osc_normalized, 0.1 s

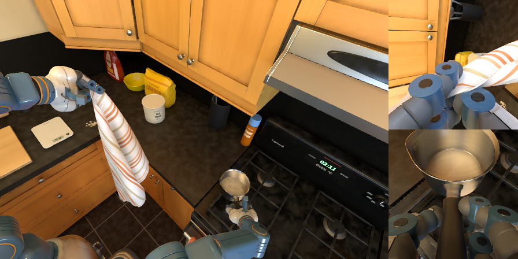R 680 -285 1064, 55 45 -71, 63 -77 0, 10, tips 0 -21 115, 16 15 116, -16 7 118. L 443 194 1537, 86 20 -47, -43 -22 -88, 0, tips 0 -3 112, 24 1 114, -24 3 113. Camera 296 -293 1870, 53 41 -74, 67 -74 8

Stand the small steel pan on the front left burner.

[-0.019, -0.137, -0.016, 0.000, 0.000, 0.000, 1.00, 0.000, 0.000, 0.000, 0.000, 0.000, 0.000, 0.000, 0.000, 0.000, 0.013, -0.045, 0.020, 0.002, 0.009, -0.039, 1.00, 0.000, 0.000, 0.000, 0.000, 0.000, 0.000, 0.000, 0.000, 0.000]
